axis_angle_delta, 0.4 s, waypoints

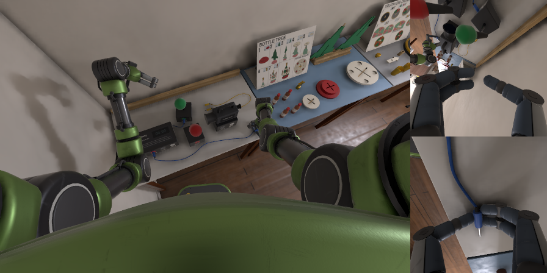R 486 -365 -2, 5 1 -100, 98 21 5, 9, tips 0 -15 126, 12 12 130, -12 12 130. L 629 185 366, 25 -59 -77, 75 62 -23, 14, tips 0 17 129, 12 -15 131, -12 -14 131. Base. Camera 90 -5 984, 37 -3 -93, -9 -100 0

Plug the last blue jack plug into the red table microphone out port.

right position: 0.0 0.0 1.8; rotation: 0.42 -0.90 0.09 0.2; gripper: 0.0; thumb: 0.0 0.4 -0.1; index: 0.0 -0.4 -0.2; middle: 0.0 -0.4 -0.2
left position: 0.0 -0.1 -0.1; rotation: -0.98 0.22 0.00 0.1; gripper: 1.4; thumb: 0.0 0.1 0.1; index: 0.0 0.0 0.0; middle: 0.0 0.0 0.0
base: 0.0 0.0 0.0
